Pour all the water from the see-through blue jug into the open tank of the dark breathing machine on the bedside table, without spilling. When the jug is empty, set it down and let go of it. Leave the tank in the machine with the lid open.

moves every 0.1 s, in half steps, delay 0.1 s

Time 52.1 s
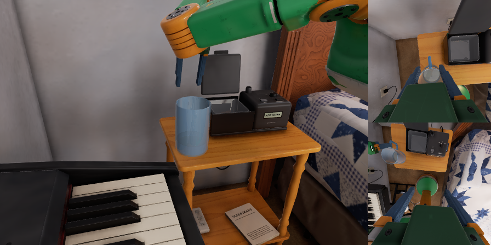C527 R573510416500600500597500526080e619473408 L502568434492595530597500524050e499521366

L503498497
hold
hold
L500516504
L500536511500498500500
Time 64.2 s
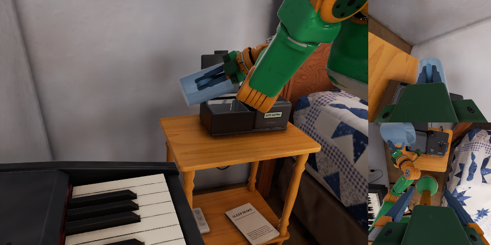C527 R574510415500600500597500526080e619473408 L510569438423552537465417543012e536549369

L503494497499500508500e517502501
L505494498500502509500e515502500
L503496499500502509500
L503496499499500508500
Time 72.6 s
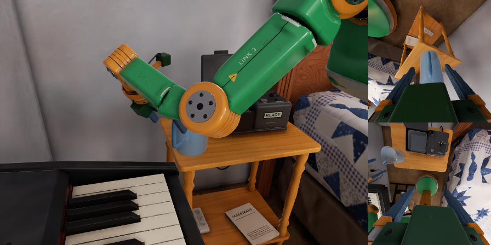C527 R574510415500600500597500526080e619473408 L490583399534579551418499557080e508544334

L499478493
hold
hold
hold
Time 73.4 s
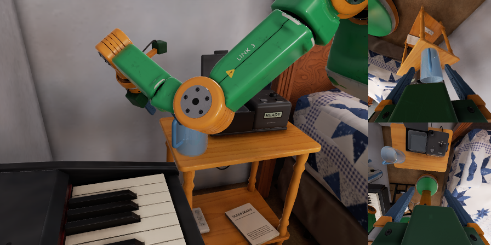C527 R574510415500600500597500526080e619473408 L489577397535579551418500557080e506542334

hold
hold
hold
hold
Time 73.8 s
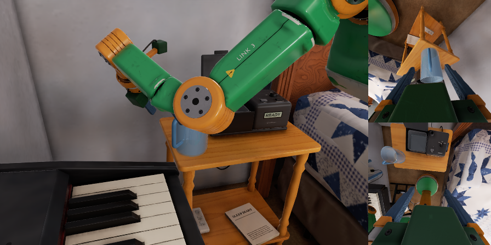C527 R574510415500600500597500526080e619473408 L489577397535579551418500557080e506542334

hold
hold
hold
hold
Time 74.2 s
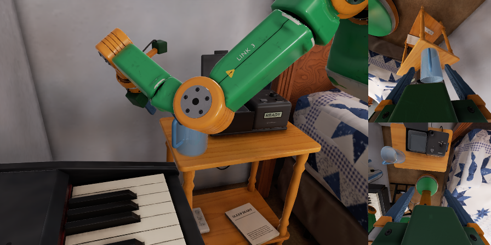C527 R574510415500600500597500526080e619473408 L489577397535579551418500557080e506542334

hold
hold
hold
hold
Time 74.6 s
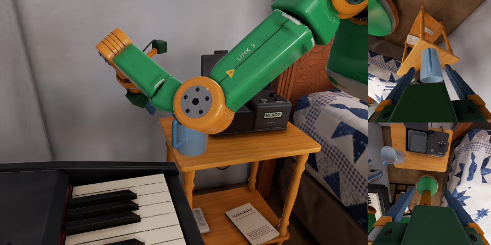C527 R574510415500600500597500526080e619473408 L489577397535579551418500557080e506542334

hold
hold
hold
hold
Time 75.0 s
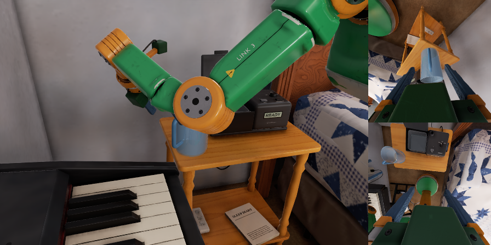C527 R574510415500600500597500526080e619473408 L489577397535579551418500557080e506542334

done
